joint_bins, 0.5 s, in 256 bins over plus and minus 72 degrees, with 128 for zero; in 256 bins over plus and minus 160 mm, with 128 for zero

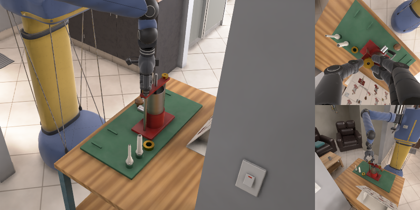R joints 106 36 -116 88 -73 13 13, 859 -279 1139, 0 0 -100, -61 79 1, 20, tips 0 -22 176, 15 20 178, -15 21 178. Torso joints 894. Base. Camera 1561 -1261 2030, -42 65 -63, 82 58 5

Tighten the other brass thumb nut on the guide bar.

122 130 139 127 120 123 219 8 128 127 128 128 128 128 128 129 128 126 128 128 128
